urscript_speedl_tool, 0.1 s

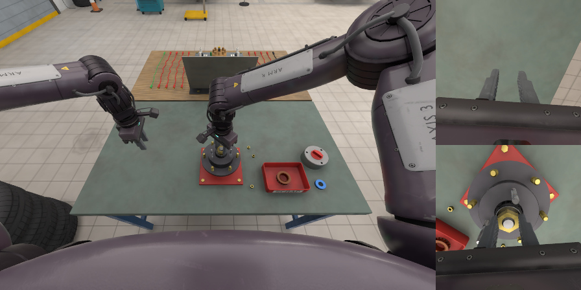R 15 532 350, 0 100 0, -72 0 69, 31. L -286 492 350, 0 100 0, 9 0 -100, 30. Base. Head 0 55. Camera 684, 0 82 57, 100 0 0

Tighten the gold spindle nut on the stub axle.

speedl(in_tool([0.000, 0.004, 0.000, 0.01, 0.00, 2.14]), a=5) # right
rq_move(255) # right
speedl(in_tool([0.000, 0.000, 0.000, 0.00, 0.00, 0.00]), a=5) # left
rq_move(185) # left
set_base([0.000, 0.000, 0.00])
set_head([0.00, 0.00])
